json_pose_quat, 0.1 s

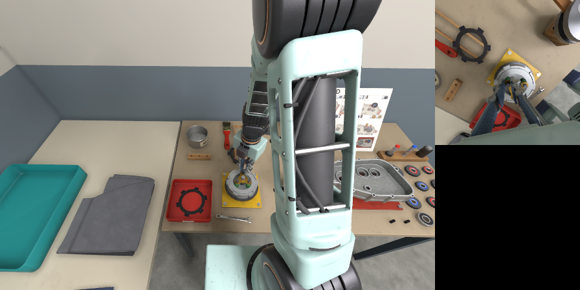R 397 40 121, 0 0 -100, -62 -78 0, 16. Base. Camera -4 137 752, 63 1 -77, 2 -100 0
{"arm": {"position": [0.397, 0.040, 0.121], "rotation": [0.000, -0.944, 0.330, 0.001], "gripper": 0.016}, "base": [0.000, 0.000, 0.000]}

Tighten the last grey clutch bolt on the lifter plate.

{"arm": {"position": [0.398, 0.043, 0.121], "rotation": [0.000, -0.996, 0.085, 0.002]}}
